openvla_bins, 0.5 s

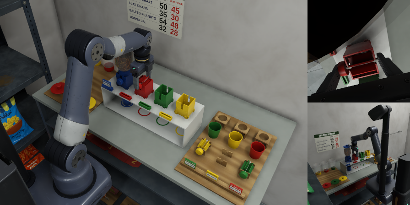R -50 -96 1326, 0 73 69, 58 -56 60, 81. Base. Camera 1053, 1 -72 -69

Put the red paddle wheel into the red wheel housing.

128 135 135 128 128 128 177 128 128 128
